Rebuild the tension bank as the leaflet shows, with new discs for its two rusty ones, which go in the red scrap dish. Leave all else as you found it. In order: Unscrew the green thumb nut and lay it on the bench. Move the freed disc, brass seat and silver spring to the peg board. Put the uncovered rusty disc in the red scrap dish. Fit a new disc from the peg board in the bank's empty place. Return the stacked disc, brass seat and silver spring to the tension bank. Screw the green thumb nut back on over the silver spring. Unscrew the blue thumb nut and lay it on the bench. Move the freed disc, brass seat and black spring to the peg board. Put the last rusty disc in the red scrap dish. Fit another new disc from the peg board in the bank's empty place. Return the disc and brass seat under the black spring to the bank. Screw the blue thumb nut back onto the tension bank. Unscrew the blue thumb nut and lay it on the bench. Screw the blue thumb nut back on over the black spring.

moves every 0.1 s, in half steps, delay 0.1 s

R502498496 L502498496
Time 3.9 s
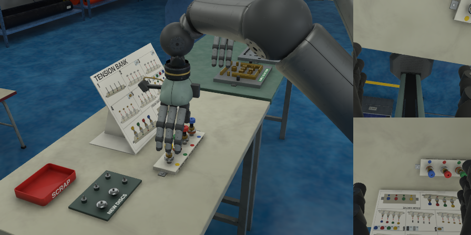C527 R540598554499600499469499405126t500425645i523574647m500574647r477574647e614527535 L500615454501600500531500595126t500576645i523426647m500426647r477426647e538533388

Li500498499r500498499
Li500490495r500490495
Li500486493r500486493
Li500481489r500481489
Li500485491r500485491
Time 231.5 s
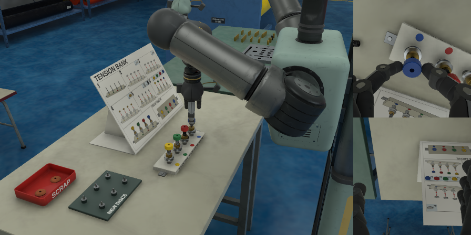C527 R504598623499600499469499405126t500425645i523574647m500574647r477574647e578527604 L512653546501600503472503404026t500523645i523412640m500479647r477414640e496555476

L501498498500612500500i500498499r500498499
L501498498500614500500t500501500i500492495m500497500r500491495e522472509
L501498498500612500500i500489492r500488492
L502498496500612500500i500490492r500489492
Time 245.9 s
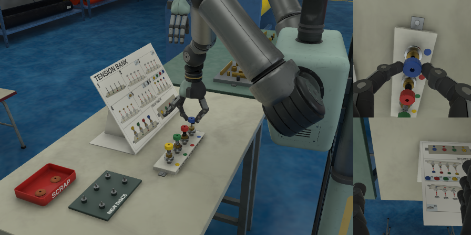C527 R504599623500600499469499405126t500425645i523574647m500574647r477574647e577527604 L512653546497600501596503472022t500521645i523404635m500481646r477407637e516534482

L503498497500392500500
L501498498502382501500
L501498498502382501500t500496499i500500499m500508498r500501500
L502498496500384500500
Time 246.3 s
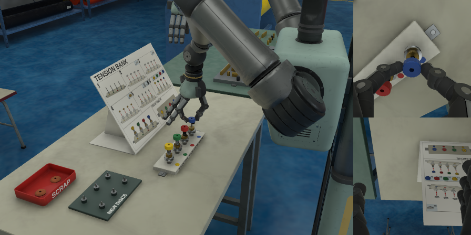C527 R504599623500600499469499405126t500425645i523574647m500574647r477574647e577527604 L512653546497600499584503553022t500520645i523408638m500481647r477406636e509540481

L502498496500382500500r500502501
L503498497500382500500r500505503
L503498497500380500500r500506504
L503498497500382500500
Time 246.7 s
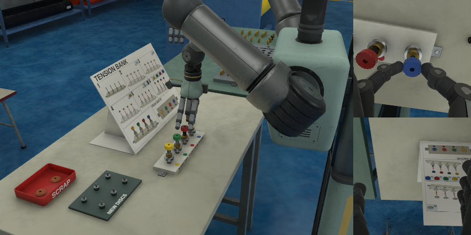C527 R504599623500600499469499405126t500425645i523574647m500574647r477574647e577527604 L512653546500600497510503599022t500521645i523411640m500481647r477411639e502548480

L503498497500382500500e477532497
L503498497500382500500
L503498497500382500500
L501498498500382500500
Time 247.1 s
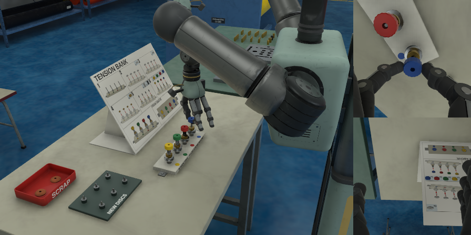C527 R504599623499600499469499405126t500425645i523574647m500574647r477574647e578527604 L512653546502600497437503578022t500521645i523411640m500482647r477413641e498553479

L503498499500384500500
L503498497500384500500e490514494
L502498496500386500500e496502494
L503498497499388502500e493508495
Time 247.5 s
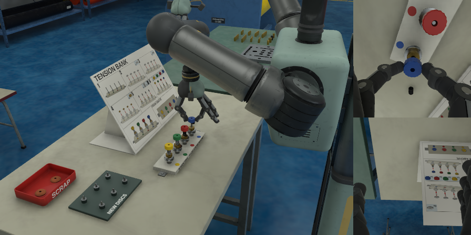C527 R504599623500600499469499405126t500425645i523574647m500574647r477574647e578527604 L512653546504600500401503489022t500521645i523411640m500482647r477413641e494559477

L503498497500388500500e495504496
L501498498502388501500
L502498496502388501500e499500497
L502498496500390500500e501498498
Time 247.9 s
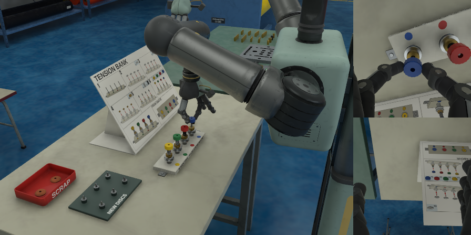C527 R504599623500600499469499405126t500425645i523574647m500574647r477574647e578527604 L512653546502600503442503419022t500521645i523411640m500482647r477413641e493560476

L502498496500386500500e502496501
L503498497500388500500e501500503
L503498497502392501500t500496499i500496497m500505498e498508504
L502498496502416501500t500499500i500499499m500502500e503498503
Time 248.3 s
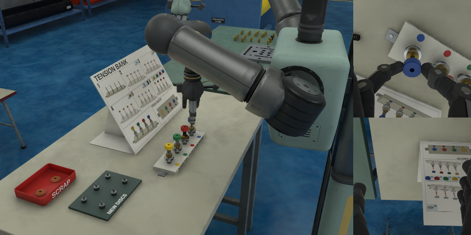C527 R504599623500600499469499405126t500425645i523574647m500574647r477574647e578527604 L512652546499600503522503403022t500521645i523411640m500481647r477413641e493560476

L502498496501450498500t500501500i500499500m500499500e507488503
L502498496500520500500
L501498498500582500500t500502500
L501500498500608500500i500499500m500499500e513476501
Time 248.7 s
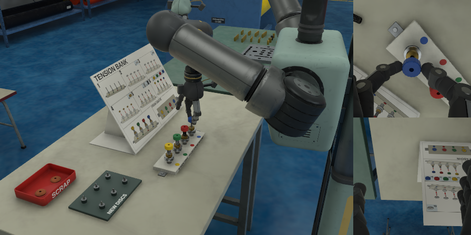C527 R504599623499600499469499405126t500425645i523574647m500574647r477574647e577527604 L512652546499600503525503403024t500522645i523412640m500480647r477413641e494558476

L501500498500614500500t500504500m500497500r500499499
L502498496500612500500i500494496m500496500r500492495
L501498498500612500500r500489492
L501498498500612500500i500489491r500489492
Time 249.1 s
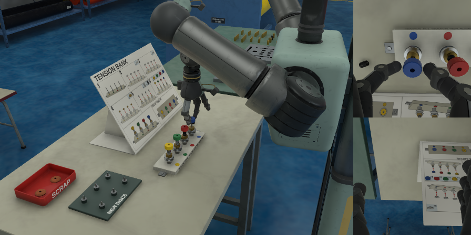C527 R504599623500600499469499405126t500425645i523574647m500574647r477574647e577527604 L512653546502600502434503424031t500525645i523408638m500476647r477407637e498551476

L501498498500612500500r500492494
L501498498500614500500i500493494r500494496
L501498498500612500500i500494495
L501498498500614500500i500494495r500499499e532470516
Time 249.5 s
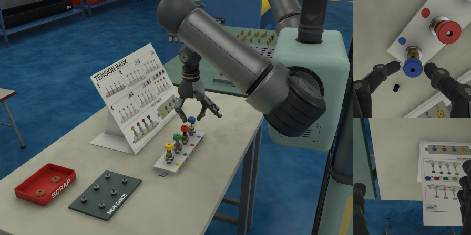C527 R504599623500600499469499405126t500425645i523574647m500574647r477574647e577527604 L512653546503600500400503500032t500526645i523403634m500476647r477399630e502546478

L501498498500612500500i500493494
L502498496500612500500i500496496r500498498
L501498498500614500500e537472515
L501498498500614500500
